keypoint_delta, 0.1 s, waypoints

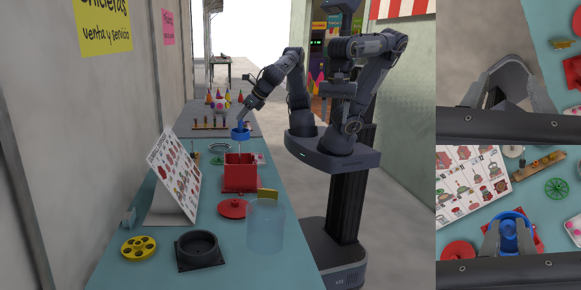R 89 320 1223, -55 79 26, 42 0 91, 20. L 381 262 957, 0 100 0, -89 0 45, 53. Base. Camera 641, -1 34 94, 100 2 0

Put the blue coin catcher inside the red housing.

R500504500508500518492500482 L499500500502500501501499500
